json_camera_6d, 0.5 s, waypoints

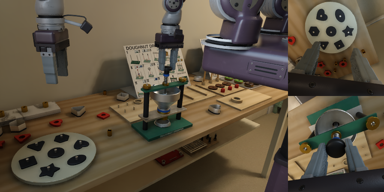R 88 -111 840, -4 92 38, -92 11 -36, 36. L -239 -57 611, -3 92 38, -6 38 -92, 60. Base. Camera 480, 3 -92 -38
{"right": {"position": [0.088, -0.111, 0.840], "rotation": [0.378, 0.368, -0.849, -0.925, 0.112, -0.363], "gripper": 0.036}, "left": {"position": [-0.239, -0.057, 0.611], "rotation": [0.998, 0.055, -0.042, -0.059, 0.377, -0.924], "gripper": 0.060}, "base": [0.000, 0.000, 0.000]}

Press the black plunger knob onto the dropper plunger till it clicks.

{"right": {"position": [0.087, -0.104, 0.843], "rotation": [0.378, 0.368, -0.850, -0.925, 0.113, -0.363], "gripper": 0.026}, "left": {"position": [-0.239, -0.057, 0.611], "rotation": [0.998, 0.055, -0.042, -0.059, 0.377, -0.924], "gripper": 0.060}, "base": [0.000, 0.000, 0.000]}
